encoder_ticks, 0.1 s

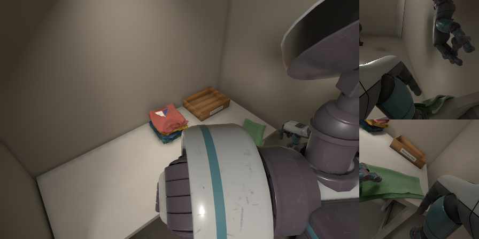R joints 3 42 -4 121 35 -54 -1, 553 -323 850, 20 -4 -98, 90 39 17, 16, tips 21 33 154, 23 84 155, 9 54 93. L joints 42 11 -97 73 -94 -90 122, 548 -164 787, 98 -16 -12, -12 2 -99, 21, tips 22 -27 153, 23 -83 155, 9 -54 93. Torso joints 539. Base. Camera -158 256 1701, 73 -4 -68, -7 -100 -2
2082,2524,2008,3425,2447,1434,2039,16,21,33,154,23,84,155,9,54,93,2524,2173,948,2882,983,1026,3435,21,22,-27,153,23,-83,155,9,-54,93,539,0,0,2048

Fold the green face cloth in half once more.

2082,2524,2008,3425,2447,1433,2039,16,22,33,154,24,85,155,8,54,93,2524,2173,948,2882,983,1026,3435,15,22,-31,153,24,-77,155,9,-54,93,539,0,0,2048
